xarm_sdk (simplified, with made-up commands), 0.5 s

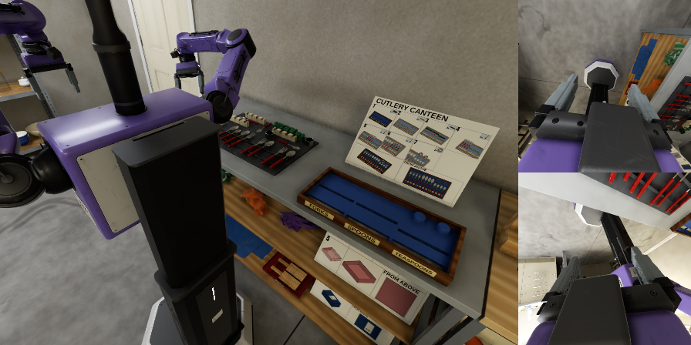R 419 -401 1102, -45 35 -82, -78 -60 17, 94. L 523 38 1182, 0 0 -100, 0 -100 0, 94. Base. Camera -524 209 1486, 52 -60 -60, -74 -67 3
right.set_servo_cartesian([419.5, -400.7, 1102.2, 168.1, 33.0, -59.2])
right.set_gripper_position(850)
left.set_servo_cartesian([523.3, 38.5, 1182.1, -180.0, 0.0, 0.0])
left.set_gripper_position(850)
base.move(0.0, 0.0, 0.0)

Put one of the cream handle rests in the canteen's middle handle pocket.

right.set_servo_cartesian([454.6, -512.6, 1128.2, 161.3, 19.6, -103.6])
left.set_servo_cartesian([522.8, 38.6, 1182.1, -180.0, 0.0, 0.0])
base.move(-0.1, 0.0, 0.0)
